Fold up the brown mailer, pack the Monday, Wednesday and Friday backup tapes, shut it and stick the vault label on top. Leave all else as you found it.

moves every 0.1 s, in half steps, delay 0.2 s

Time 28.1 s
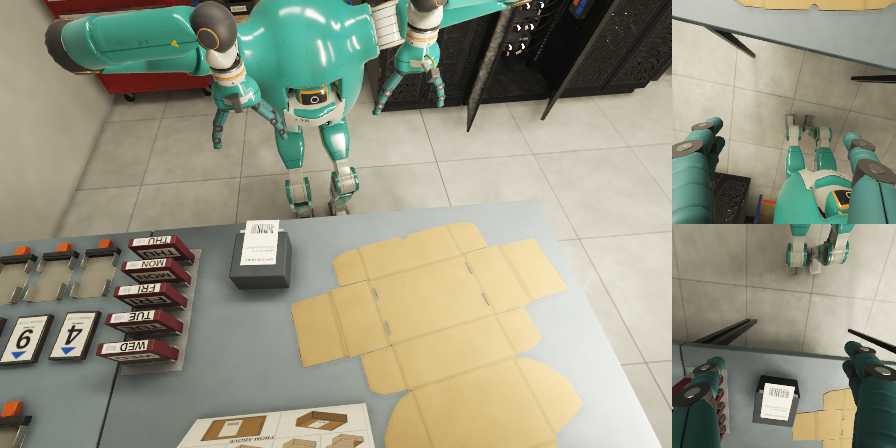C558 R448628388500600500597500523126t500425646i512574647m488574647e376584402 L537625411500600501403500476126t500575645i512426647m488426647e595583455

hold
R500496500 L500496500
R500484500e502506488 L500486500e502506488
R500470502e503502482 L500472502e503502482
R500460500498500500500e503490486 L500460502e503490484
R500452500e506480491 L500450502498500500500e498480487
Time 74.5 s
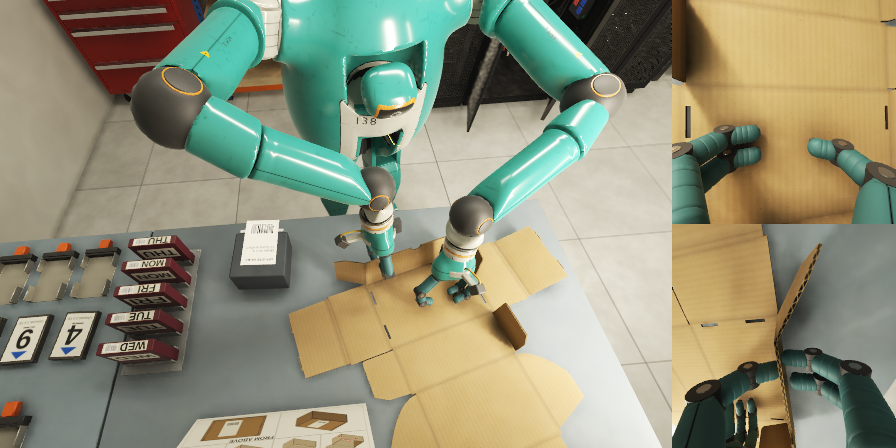C558 R520664327514598489474514596004t500488630i512505633m488513628e449565333 L552677312494594467405484471044t500532630i512470631m488471628e610599376

R485456471498470501500t500484500i500518499m500517504e476468510 Lm500496507
R481452455497456503500t500482501i500521499m500518507
R481464441497444503500t500487502m500512504 Lm500495509
R483488429497438503500t500494501m500503499 Lm500494510
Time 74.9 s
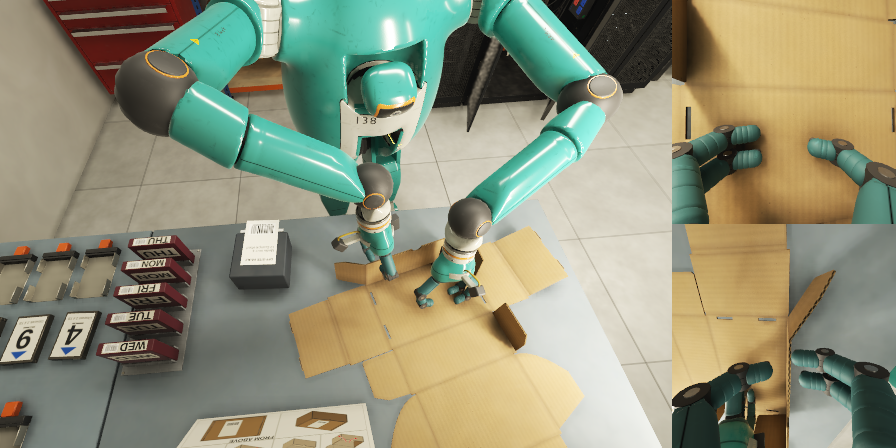C558 R517657323514598490459515590028t500477630i512519631m488525630e447562334 L553678312496594467405486471044t500532630i512470631m488472625e609599375

R483504420497434503500m500498497 Lm500494511
R483508420496432505500 Lm500493511
R485510421495432505500t500501499 Lm500493511
R485514419495432503500 Lm500492510
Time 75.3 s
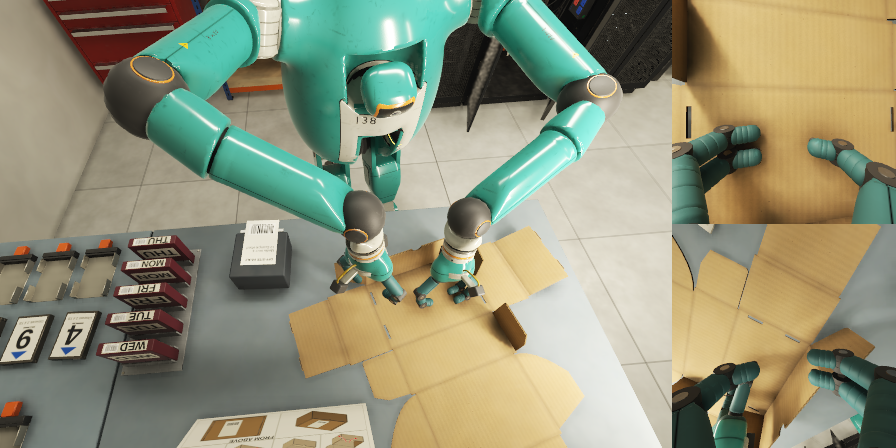C558 R513655308515599495423515562046t500467631i512530631m488531631e442563334 L553678312496595468405486471044t500532630i512470631m488472627e609599375

R488524418497432503500 L498528499m500491510
R495540415497432503500 Lm500491510
R502554418496438501500 Lm500491510
R505558424496444499500 Lm500490510
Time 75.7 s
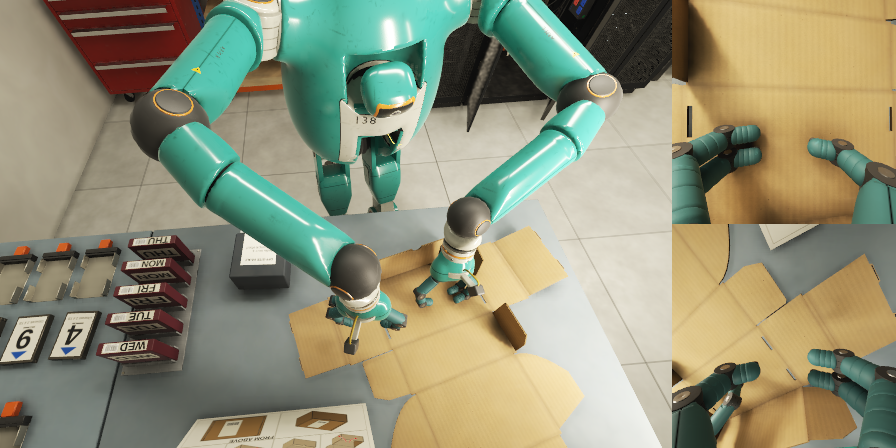C558 R510659292513599500402513517045t500468630i512530631m488531631e445573332 L552678312496595468405487471044t500532630i512470631m488471629e609599375

R503558430496450501500
R504552443496460501500
R505546454498470501500
R502536469498482499500
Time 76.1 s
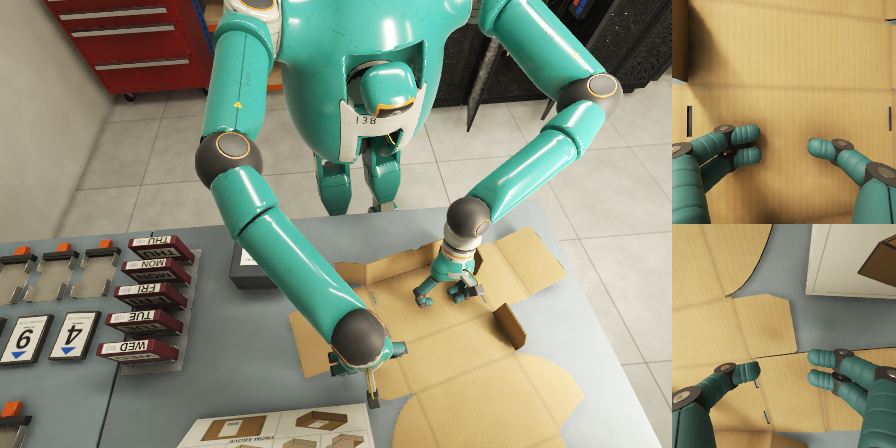C558 R511672277512599504403513478045t500468630i512530631m488531631e459588331 L552677312496595468405487471044t500532630i512470631m488471629e609599375

R502528486
R498522491
R500522494 Lm500489510
R500516494
